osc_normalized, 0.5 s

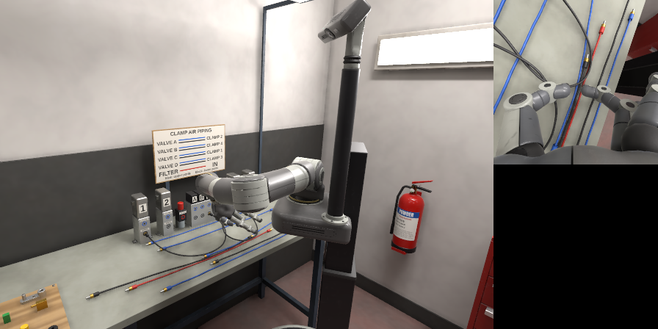R 371 -35 90, -28 -45 -85, -96 22 19, 17, tips 0 -21 158, 30 125 157, 0 19 160, -30 123 159. Base. Camera -36 1106 720, 29 -92 -27, -95 -30 2

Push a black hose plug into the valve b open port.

[-0.312, -0.198, -0.221, -0.031, -0.110, -0.299, 0.78, 0.000, 0.000, 0.000, 0.000, 0.000, 0.000, 0.000, 0.000, 0.000, 0.000, 0.000, 0.000, 0.000, 0.000, 0.000]
